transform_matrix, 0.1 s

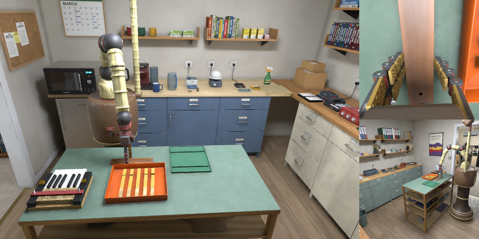R 501 151 23, -1 0 -100, 100 -2 -1, 55. Base. Camera 1715 334 853, -90 10 -42, 10 99 2
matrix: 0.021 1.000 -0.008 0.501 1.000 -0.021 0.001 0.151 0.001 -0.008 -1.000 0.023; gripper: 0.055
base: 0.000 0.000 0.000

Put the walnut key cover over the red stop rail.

matrix: 0.012 1.000 -0.010 0.503 1.000 -0.012 0.000 0.150 0.000 -0.010 -1.000 0.031; gripper: 0.045
